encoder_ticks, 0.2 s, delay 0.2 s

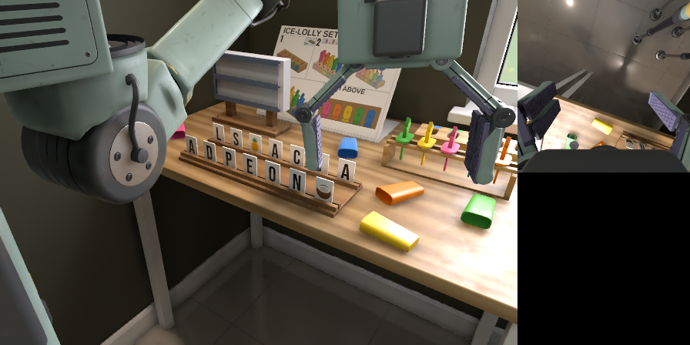R joints -22 111 52 128 51 95 -149, 392 -254 271, -4 -14 -99, -53 84 -10, 120. Torso joints 603. Camera 123 -398 426, 56 68 -48, 76 -65 -2
1795,3315,2645,3506,2630,3126,348,120,603

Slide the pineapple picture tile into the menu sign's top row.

1772,3298,2647,3525,2709,3193,507,79,603
